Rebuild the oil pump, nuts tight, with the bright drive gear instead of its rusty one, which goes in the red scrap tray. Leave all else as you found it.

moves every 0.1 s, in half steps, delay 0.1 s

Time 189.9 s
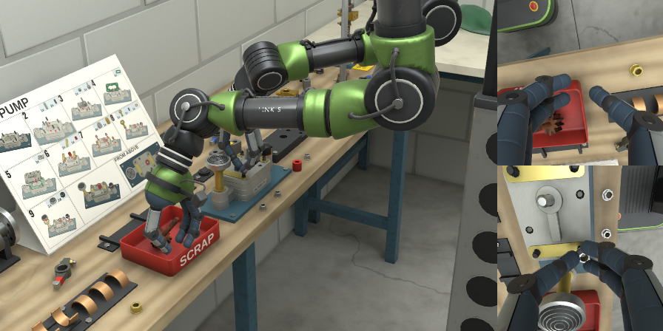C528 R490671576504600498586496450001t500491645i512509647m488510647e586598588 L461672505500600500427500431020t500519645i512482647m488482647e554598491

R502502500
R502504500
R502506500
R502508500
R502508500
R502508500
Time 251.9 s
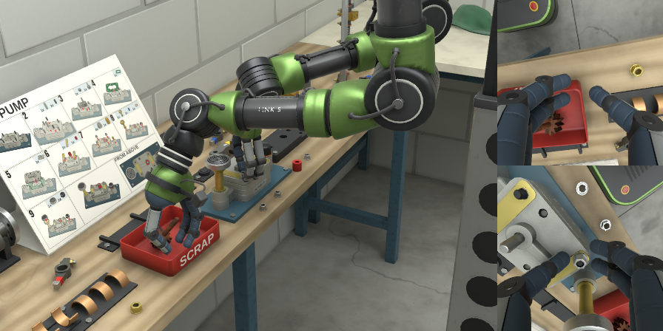C528 R492675576500600500545500411021t500481645i512519647m488518647e580597585 L461672505500600500427500431020t500519645i512482647m488482647e554598491

Rt500515497m500486495
Rt500516494m500486494
Rt500516493m500486493
Rt500517492
Rm500486493
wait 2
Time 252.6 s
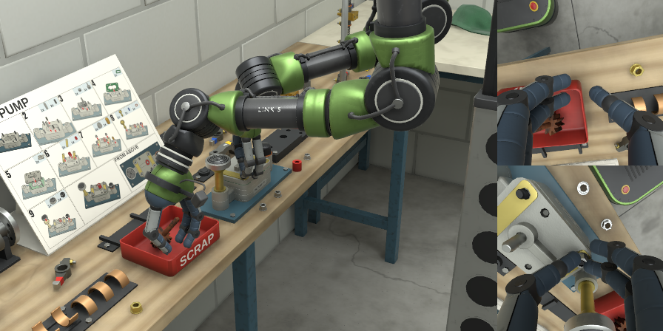C528 R492675576500600500545500411006t500492644i512519647m488511644e580597585 L461672505500600500427500431020t500519645i512482647m488482647e554598491

Rm500484492
R504500496500512500500
R505502494500534500500
R505502492500556500500
R505502492500570500500
R503502492500564500500
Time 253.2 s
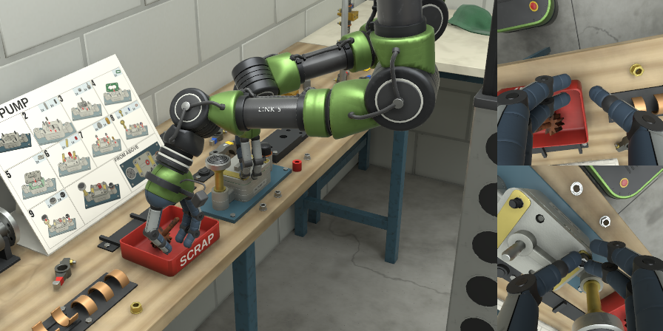C528 R493675576500600500524500403005t500493644i512519647m488511644e576596584 L461672505500600500427500431020t500519645i512482647m488482647e554598491

R501500494500544500500
R498500496
hold
hold
hold
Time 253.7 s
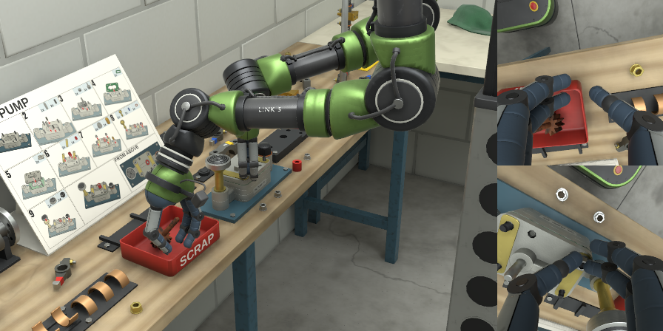C528 R493675576500600500505500400004t500494643i512519647m488511643e573595583 L461672505500600500427500431020t500519645i512482647m488482647e554598491

R498500496500500500500
hold
hold
R498498498t500507497m500492497
R496498498498496502500t500501500m500499500
Rt500499500i500502500m500501500
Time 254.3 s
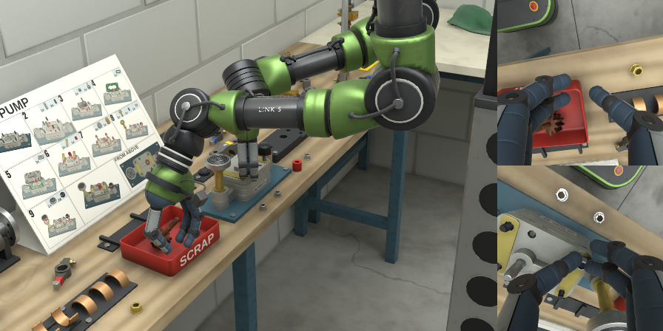C528 R493675575500600501505501400005t500494643i512519647m488511643e573595583 L461672505500600500427500431020t500519645i512482647m488482647e554598491

R496496498t500495500i500504500m500505501
R494486495500496502500t500493500m500505501
R493474491500492500500t500493500i500501500
R488466483500484500500t500495500i500498500m500501500
R484468476500478500500t500497500m500498500
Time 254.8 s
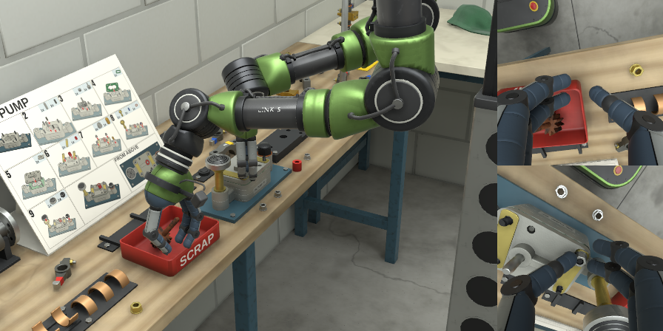C528 R492673575500600500509500400015t500486644i512522647m488515644e573595582 L461672505500600500427500431020t500519645i512482647m488482647e554598491

R486478478500480500500t500496501m500500501
Rm500502502
Rt500497501i500499500m500504502
Rt500498501
Rt500498501
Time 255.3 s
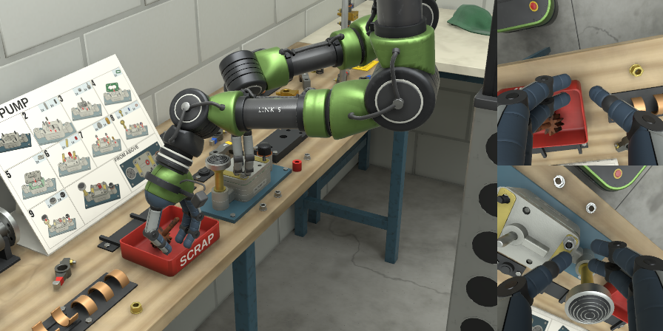C528 R489670571500600500519500402019t500482645i512520647m488516646e572595582 L461672505500600500427500431020t500519645i512482647m488482647e554598491

hold
R502498500500498500500m500501500
R500496498500490500500
R499494494500482500500
R497506490500472500500
R495520487500468500500
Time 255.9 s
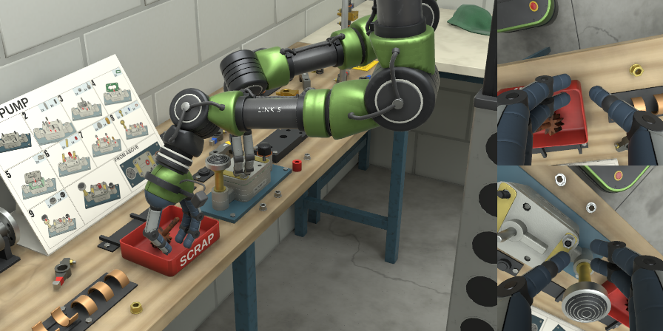C528 R489669571500600500526500403022t500480646i512519647m488519646e573595582 L461672505500600500427500431020t500519645i512482647m488482647e554598491

R497528490500474502500
R500526496500484502500
R507518509
R516510520
R530504521
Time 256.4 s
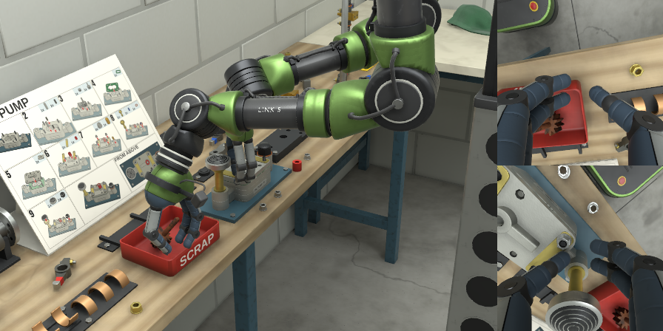C528 R489674570500600500537500407022t500480646i512519647m488519646e574595582 L461672505500600500427500431020t500519645i512482647m488482647e554598491

R543500515
R550500501
R551504490
R535504478t500504499
R511504471t500506499
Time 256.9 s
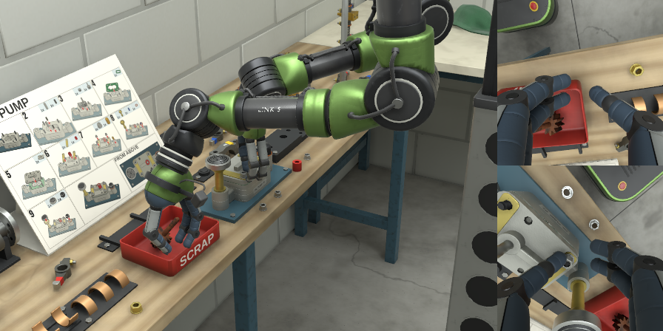C528 R496674572499600501537501407025t500477646i512519647m488519646e581597584 L461672505500600500427500431020t500519645i512482647m488482647e554598491

R483500476t500504499
R463498486t500501500
R456498499t500499500
R455498509t500496501
R470500513t500495501
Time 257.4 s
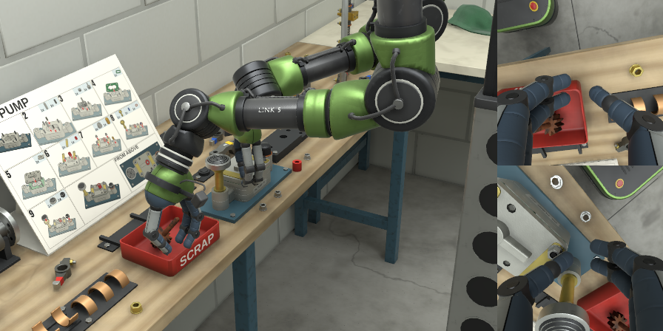C528 R492674568500600500537500407017t500485644i512519647m488519646e577596582 L461672505500600500427500431020t500519645i512482647m488482647e554598491

Rt500492502
R495498506t500497501
Rt500499500
Rt500501500
hold
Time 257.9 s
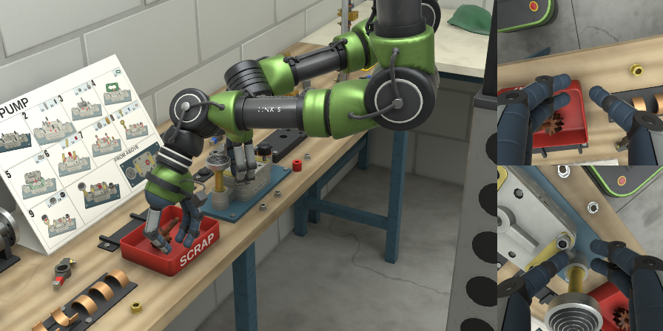C528 R488674569500600500537500407023t500479646i512519647m488519646e573595582 L461672505500600500427500431020t500519645i512482647m488482647e554598491

R502498500500496500500i500499500
R504490504500484500500t500504499i500496499m500497500
R505482509500468500500t500501500i500499500m500499500
R506482515500446500500
R510488519500426500500m500501500
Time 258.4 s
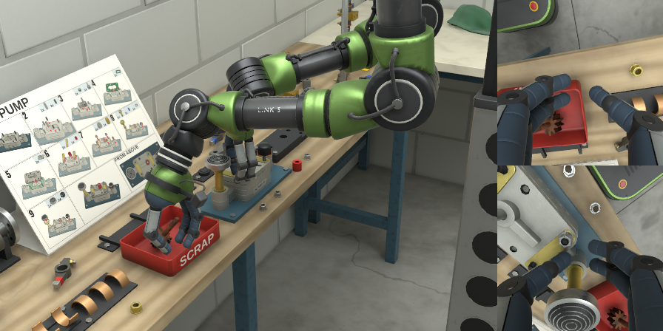C528 R489672570500600500549500413019t500481645i512518647m488517646e577596583 L461672505501600500427500431020t500519645i512482647m488482647e554598491

R510496521500412500500
R512500523500406500500
R510504523500410502500
R508508521500422502500
R504512515500446502500
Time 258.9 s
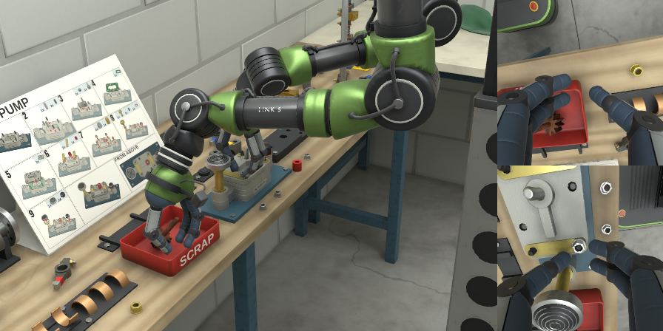C528 R490672574501600500589499454020t500481645i512518647m488518646e587598588 L461672505500600500427500431020t500519645i512482647m488482647e554598491

R503516508
R504514502
hold
hold
hold
